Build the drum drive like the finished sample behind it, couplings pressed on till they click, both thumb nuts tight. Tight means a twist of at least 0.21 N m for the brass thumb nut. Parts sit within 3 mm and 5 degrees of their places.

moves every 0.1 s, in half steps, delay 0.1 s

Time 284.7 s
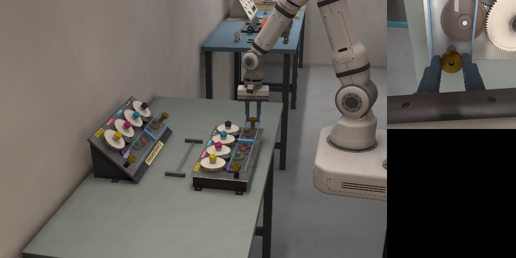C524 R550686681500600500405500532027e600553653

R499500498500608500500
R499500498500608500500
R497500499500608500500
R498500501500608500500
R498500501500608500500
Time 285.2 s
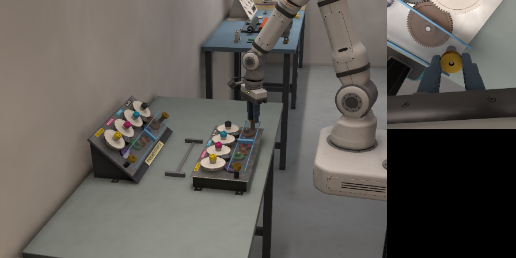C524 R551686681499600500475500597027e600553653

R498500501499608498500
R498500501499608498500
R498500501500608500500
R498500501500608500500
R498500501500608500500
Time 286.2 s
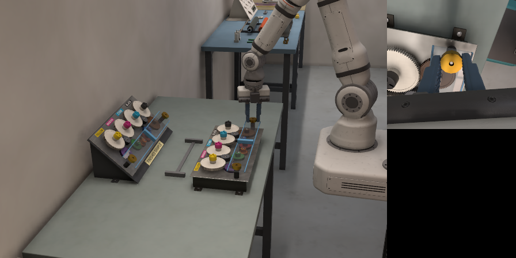C524 R550686681500600500599500485027e600553653

R499500503500606500500
R499500503500600500500
R501500502500590500500
R501500502500572500500
R501500502500554500500
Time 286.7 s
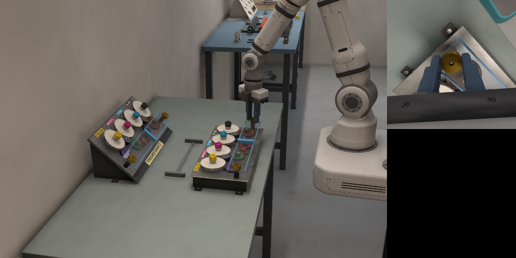C524 R550686681500600500550500414027e600553653

R501500502500532500500
hold
hold
R501500502500502500510
hold
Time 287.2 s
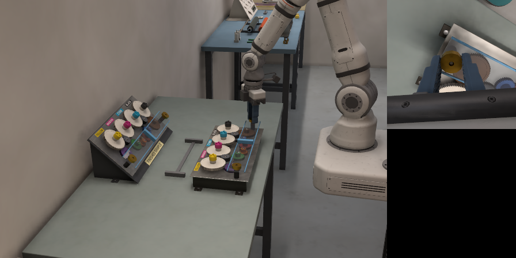C524 R550686681500600500533500406027e600553653

hold
hold
R500498500
R500486500
R500470500500500500540
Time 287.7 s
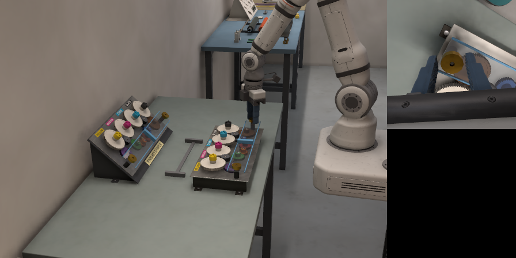C524 R550685681500600500533500405037e601552653

R501442502500500500540
R503420508500500500540
R506408520500500500540
R510410536499500498534
R512430557
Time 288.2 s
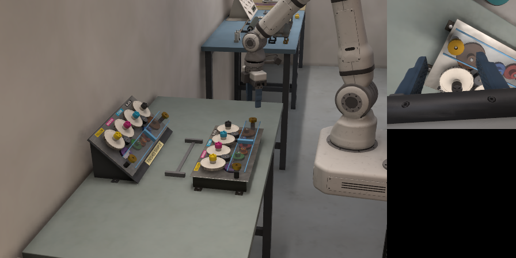C524 R551665685500600500533500405074e614548646

R516454569
R515478560
R510492539
R505500518
R502500506
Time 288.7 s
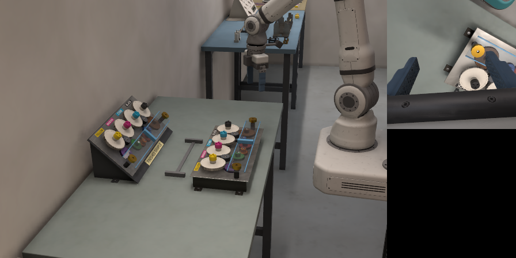C524 R554658698500600500533499405090e615548649

hold
hold
hold
hold
hold
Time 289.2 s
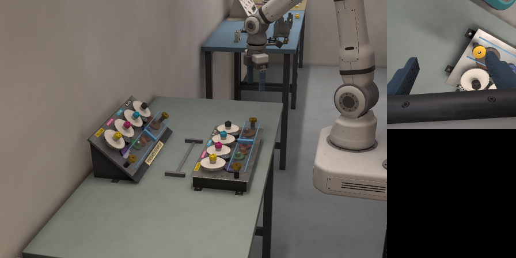C524 R554658698500600500533500405090e615548649

hold
hold
hold
hold
hold
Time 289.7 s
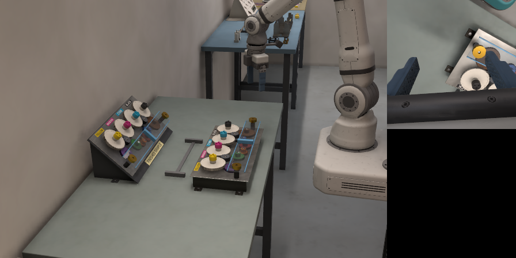C524 R554658698500600500533500405090e615548649

done
